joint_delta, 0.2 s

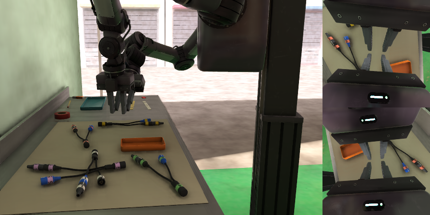R joints 40 42 -51 118 -69 -12 57, 390 3 916, 4 66 -75, 100 -6 0, 29. L joints 110 27 -119 117 -55 7 -95, 393 40 914, -1 -17 -98, -100 6 0, 29. Torso joints 728. Base. Camera 83 978 1136, 17 -96 -22, -98 -18 0

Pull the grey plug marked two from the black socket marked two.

R503495497497498497502500 L500504498501501500496500 B496469480
